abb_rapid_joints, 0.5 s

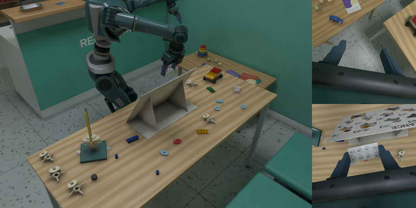R joints 32 122 -50 92 -52 91 -142, 214 -573 370, -15 27 -95, 88 48 0, 62. L joints 61 44 -47 87 -118 78 9, 617 260 306, 49 -20 -85, -37 -93 1, 78. Torso joints 436. Base. Camera -188 -1637 1006, 25 77 -59, 95 -30 0
T_ROB_R: MoveAbsJ [31.8,122.1,-49.5,92.2,-52.1,91.2,-141.9], vmax, fine, tool0;
T_ROB_R: g_MoveTo 62.4;
T_ROB_L: MoveAbsJ [61.1,43.8,-47.1,86.5,-117.8,77.6,9.2], vmax, fine, tool0;
T_ROB_L: g_MoveTo 78.4;
Set_torso [435.6];
Set_base [0.0,0.0,0.0];

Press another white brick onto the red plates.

T_ROB_R: MoveAbsJ [31.7,122.1,-49.2,92.4,-52.1,91.3,-141.7], vmax, fine, tool0;
T_ROB_R: g_MoveTo 52.4;
T_ROB_L: MoveAbsJ [61.1,43.8,-47.1,86.4,-117.7,77.5,9.0], vmax, fine, tool0;
Set_base [45.4,9.1,11.5];
